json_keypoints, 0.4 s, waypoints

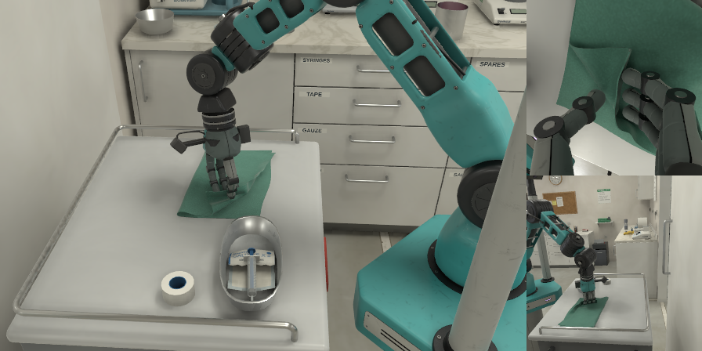R 430 208 941, -21 6 -98, 92 -32 -22, 15, tips 0 -16 122, 19 14 123, 0 14 123, -19 13 123. Camera -222 696 1533, 62 -54 -57, -66 -75 0
{"arm": {"points": [454.6, 200.4, 1058.2, 413.4, 213.6, 944.9, 445.7, 202.4, 937.3], "thumb": [0.0, -15.8, 121.5], "index": [19.3, 14.2, 123.3], "middle": [0.0, 13.9, 123.0], "ring": [-19.3, 13.4, 122.8]}}

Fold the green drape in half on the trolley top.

{"arm": {"points": [447.5, 206.0, 1057.4, 416.0, 219.7, 941.5, 442.5, 207.7, 936.6], "thumb": [0.0, -10.7, 119.6], "index": [19.3, 11.2, 122.1], "middle": [0.0, 11.4, 122.2], "ring": [-19.3, 11.5, 122.1]}}
